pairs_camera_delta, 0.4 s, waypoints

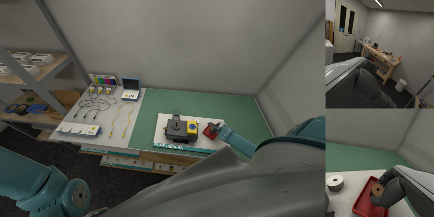R 343 141 813, -24 37 90, 77 -49 41, 29, tips 15 23 124, 22 68 125, 4 67 125. L -538 62 226, -68 -12 72, 62 -61 49, 96, tips 15 12 123, 21 -106 124, 4 -106 125. Base. Head -26 51. Camera 1573, 0 -63 -78

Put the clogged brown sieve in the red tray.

R: position x=+0 y=+4 z=+5 rotation rx=+0.0 ry=+0.0 rz=-0.2 grip=-15 thumb thumb_x=+1 thumb_y=+10 thumb_z=-2 index index_x=+0 index_y=-7 index_z=-2 middle middle_x=+0 middle_y=-2 middle_z=-1 | L: position x=+0 y=+0 z=+0 | base forward=+0 left=+0 turn_left=+0.0
